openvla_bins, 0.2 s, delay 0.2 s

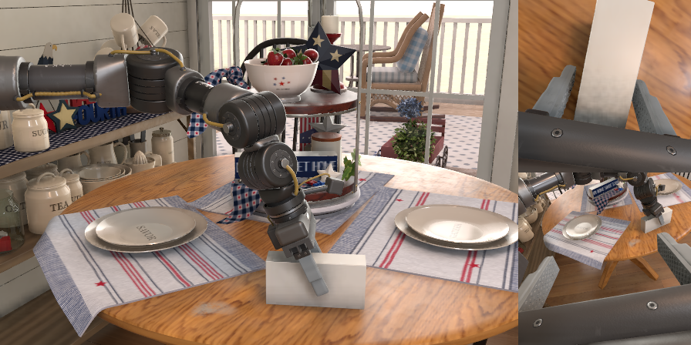R -371 -74 534, 43 4 90, 90 9 -43, 110. L 102 173 999, 43 88 21, -13 29 -95, 62. Camera 498, -1 -96 -29

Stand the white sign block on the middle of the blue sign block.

128 128 128 128 128 128 255 128 129 128 128 128 129 51
